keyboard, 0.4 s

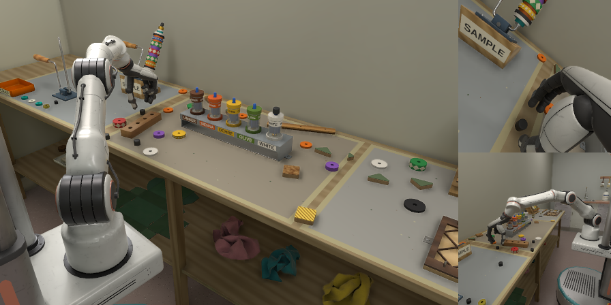R -371 659 1565, 0 100 0, 57 0 82, 57, tips 21 27 176, 33 106 178, 9 106 178, -14 57 94, -30 55 85. Base. Camera 1518, 0 50 86, 100 -1 0

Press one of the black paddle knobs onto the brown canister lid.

> a2 f26 w1 x14 thumb 0 4 0 index 0 -5 0 middle 0 -6 0 ring -1 0 0 little 1 0 0
